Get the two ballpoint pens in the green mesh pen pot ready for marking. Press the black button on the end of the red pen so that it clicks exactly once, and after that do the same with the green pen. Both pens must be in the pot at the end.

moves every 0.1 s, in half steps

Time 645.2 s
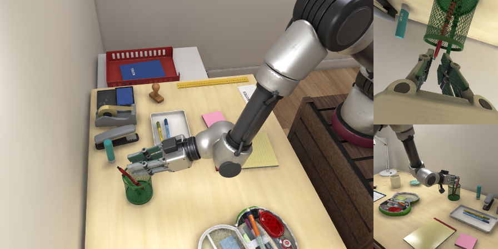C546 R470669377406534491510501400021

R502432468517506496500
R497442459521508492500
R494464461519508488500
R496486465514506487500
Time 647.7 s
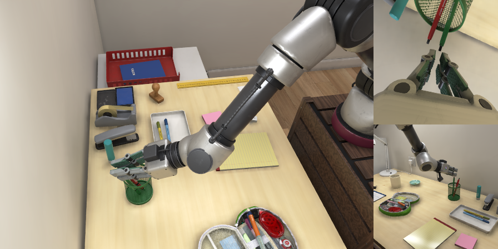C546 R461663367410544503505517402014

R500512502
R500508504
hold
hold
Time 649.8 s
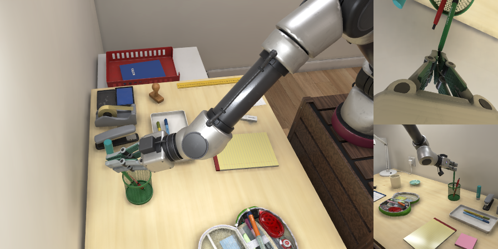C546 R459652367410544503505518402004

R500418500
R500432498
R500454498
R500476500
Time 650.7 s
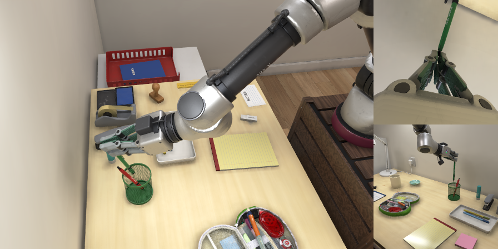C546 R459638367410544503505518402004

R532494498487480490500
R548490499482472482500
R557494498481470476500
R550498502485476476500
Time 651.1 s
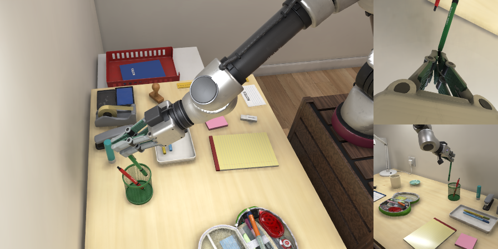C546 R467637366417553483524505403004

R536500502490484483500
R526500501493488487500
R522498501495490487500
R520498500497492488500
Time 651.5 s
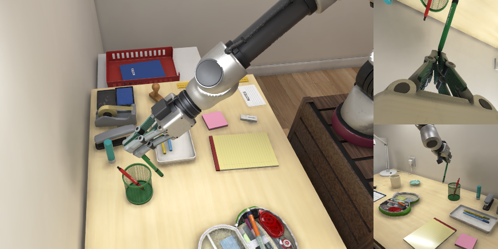C546 R473638367426561472533497406004

R522498499497492488500
R529500495498492482500
R545512497501488470500
R561532499507484458500
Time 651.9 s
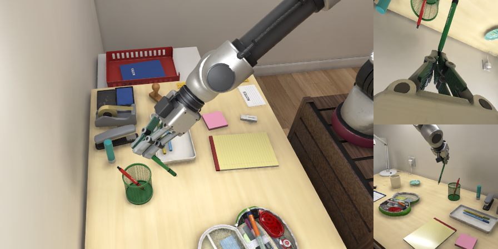C546 R479639366437570466539491408004

R564560503514486451500
R560584503518490450500
R554600502524494452500
R552604502525496457500
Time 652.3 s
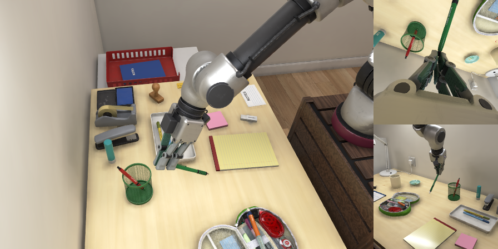C546 R491655367467590472542488410004

R552606502529496459500
R550602502533496461500
R546596501532496467500
R538586502525496477500
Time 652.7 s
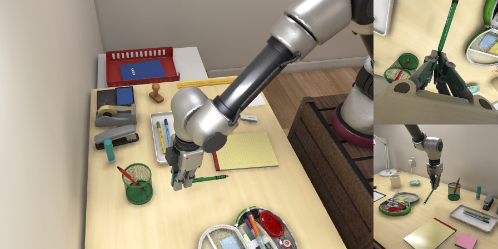C546 R500674367491599490542495409004

R532578502515498488500
R526570501507500495500
R518564500
R512558499500500500500
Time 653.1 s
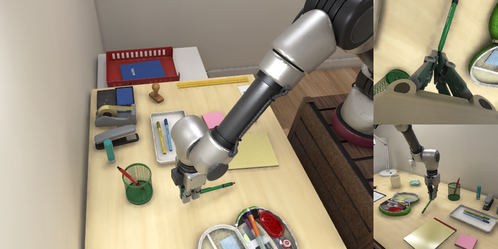C546 R506693367500600500543500410004

R506548499
R502534498
R500518500
R500504500
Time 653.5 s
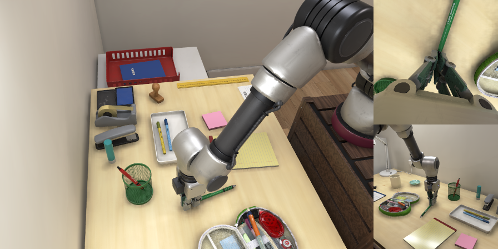C546 R506701367500600501543500410005

hold
hold
R502498500500500500525
hold
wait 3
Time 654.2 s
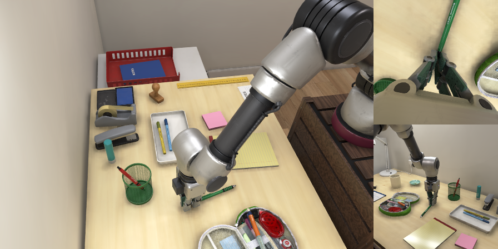C546 R506701367501600500543500410015

hold
hold
hold
R508498503
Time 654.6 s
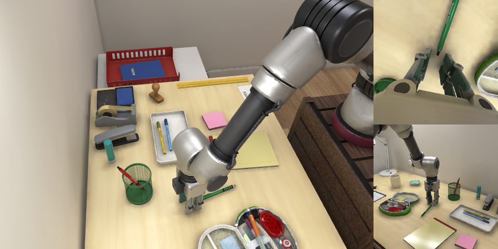C546 R506701367500600500543500410031

R525494511
R544492521
R555494526
R555496526
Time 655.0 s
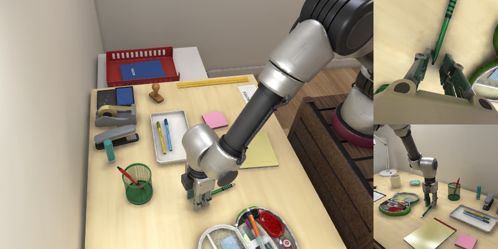C546 R513700370500600500543500410031

R540498519
R521500510500500500500
R510500503
R506498503
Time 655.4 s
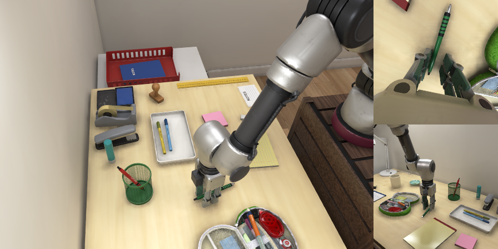C546 R519701373500600500543500410031

hold
hold
hold
hold
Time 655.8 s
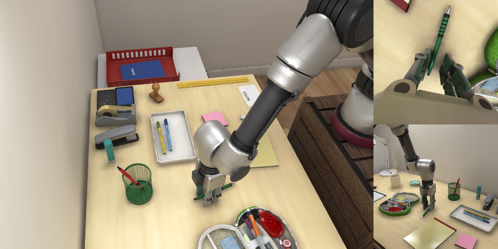C546 R519701373500600500543500410031

hold
R502498498
hold
hold
hold
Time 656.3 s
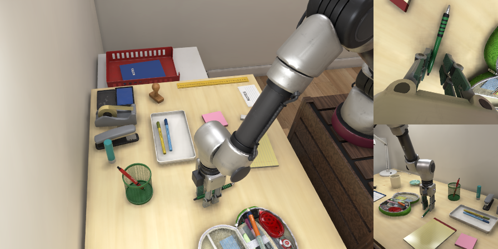C546 R519701373500600500543500410031

R500498500500500500469
hold
hold
hold
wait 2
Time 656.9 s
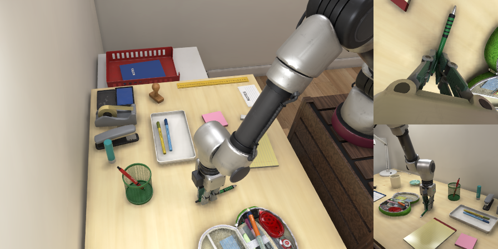C546 R519701373500600500543500410011

R502492500500500498500
R502478500505500489500
R502468500511500477500
R502470500516500466500
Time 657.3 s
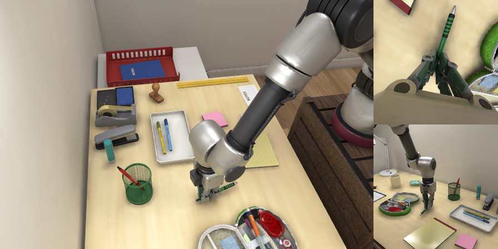C546 R519698373508600504543500410011

R502480500519500458500
R502484500521500454500
R502486500521500454500
R502484500522500452500
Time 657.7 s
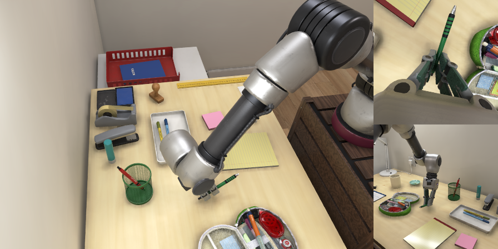C546 R519694373537591518543500410011

R500486500521500454500
R500488500519500460500
R500494498514500467500
R494506497508500479500
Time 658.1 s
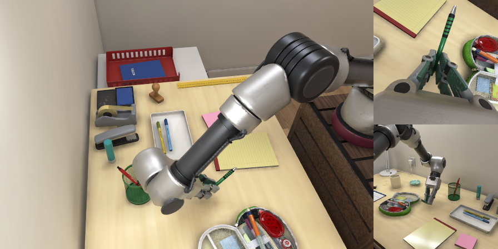C546 R519692373560575528543500410011

R491514495505500489500
R491516495
R493512495
R492510497
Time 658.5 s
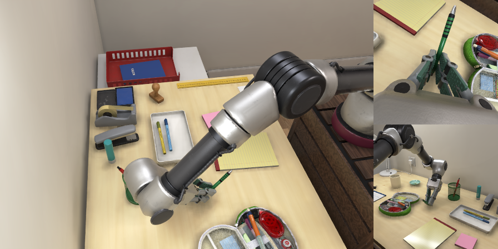C546 R517696372564571530543500410011

R492506497
R496504498
hold
hold
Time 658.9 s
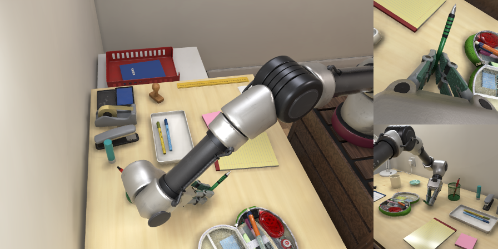C546 R516697371564571530543500410011

R511482505498498504500
R521462508497498508500
R519440510492500521500
R509430509486500533500
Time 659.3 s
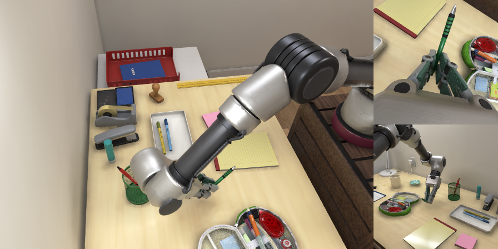C546 R518689373556578527543501410011

R489430507481500542500
R471442503481500546500
R458452501478500548500
R454454501478500550500
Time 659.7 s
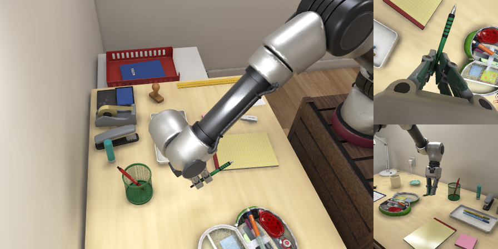C546 R512678373528595514543501410011

R452454501478502550500
R450454500478502550500
R450454500478500552500
R450452500478500552500
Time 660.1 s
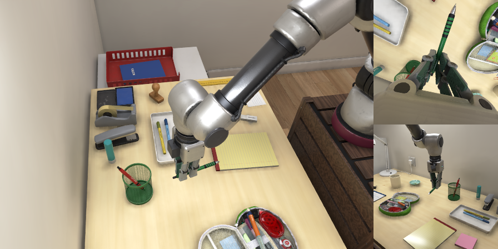C546 R503670373498600500542501409011

R448450500478500550500
R445450502478502550500
R443454502478502550500
R441456501478500552500
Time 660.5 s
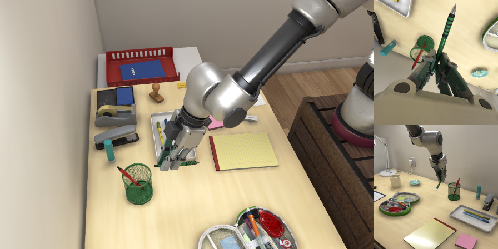C546 R490660373460590483541501409011

R439464503478500550500
R437468505478500548500
R435478507480502548500
R435484505479500546500
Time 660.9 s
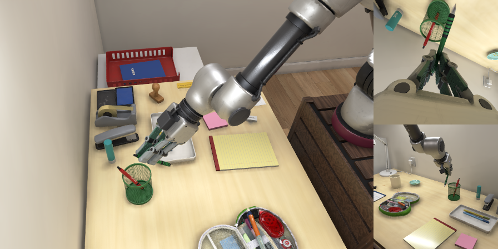C546 R477654374433568472540502408011

R435490509479500546500
R437492507481500544500
R447494506483502540500
R457494505486502533500
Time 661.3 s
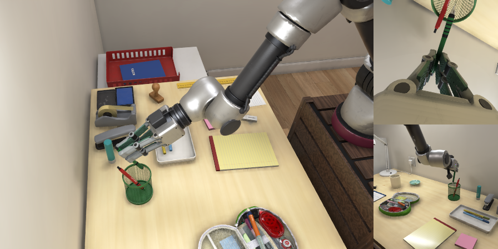C546 R464652375417542464540501408011

R473496503490500521500
R486498502495500511500
R494498501497500506500
hold
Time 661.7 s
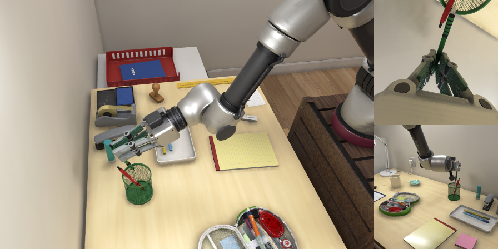C546 R461652375414534463540500408011

R500498500
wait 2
R510518503
R515540506
R519554506
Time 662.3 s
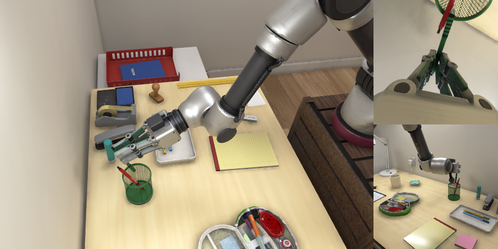C546 R462656376414534463540500408011

R521554506
R521552506
R519546506
R515538506
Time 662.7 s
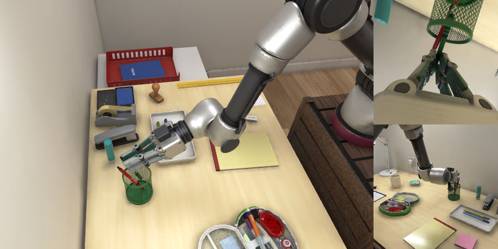C546 R466668377414534463540500408011

R512526503
R510522503
R510518503
R506512503
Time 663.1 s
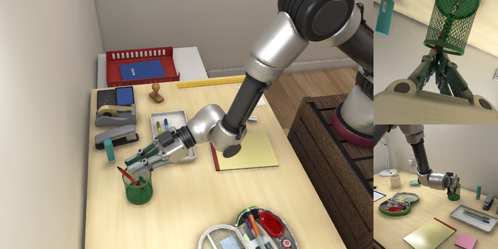C546 R468673378414534463540500408011

R504502500
hold
hold
R502498500500500500510
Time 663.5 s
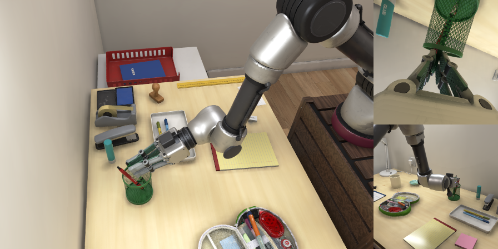C546 R468674378414534463540500408011

R502498500500500500509
hold
hold
hold
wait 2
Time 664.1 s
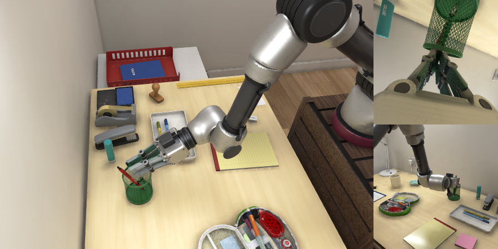C546 R468674378414534463540500408014

hold
hold
hold
R502492500
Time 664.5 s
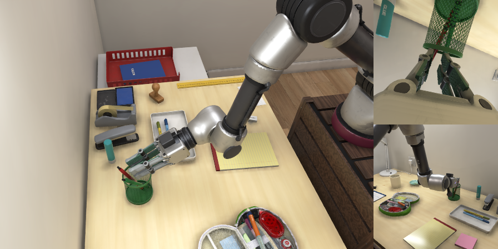C546 R468674378414534463540500408020

R510478503
R517460506
R525448509
R529440511
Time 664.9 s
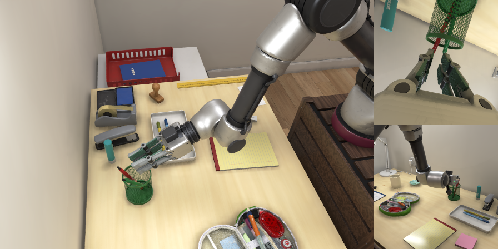C546 R471668379414534463540500408020

R537430514
R544420517
R546418519
R544420519
